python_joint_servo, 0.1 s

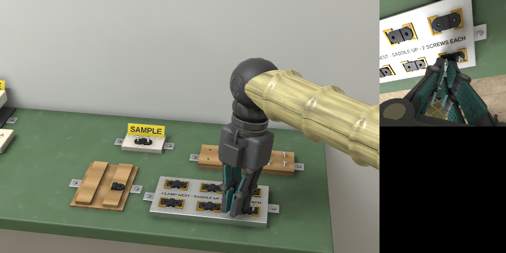R joints 105 33 72 91 -68 -85 -112, 778 -103 847, -18 4 -98, -26 -97 1, 7. Torso joints 494. Camera -5 -358 1533, 77 34 -54, 41 -91 0
arm.servo_j([1.826, 0.580, 1.261, 1.580, -1.189, -1.478, -1.955])
arm.gripper.move(0.007)
torso.move(0.494)

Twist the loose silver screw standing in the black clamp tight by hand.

arm.servo_j([1.844, 0.595, 1.233, 1.596, -1.162, -1.386, -1.538])
arm.gripper.move(0.004)
torso.move(0.496)
